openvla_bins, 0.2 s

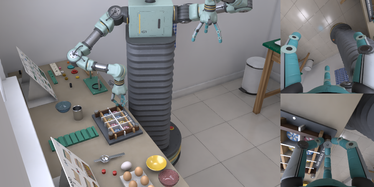R -124 63 1927, 1 83 57, 96 -17 24, 23, tips 0 -19 147, 17 12 146, -16 11 147. L 364 -312 1681, 1 82 57, -93 22 -30, 142, tips 0 82 147, 71 -41 147, -71 -41 147. Base. Camera 1200, -1 -83 -56

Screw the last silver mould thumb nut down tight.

128 128 128 127 56 78 52 128 126 128 129 129 128 127 129 128 128 128 128 128 128 128 255 128 128 128 128 128 128 128 128 128 128 128 128
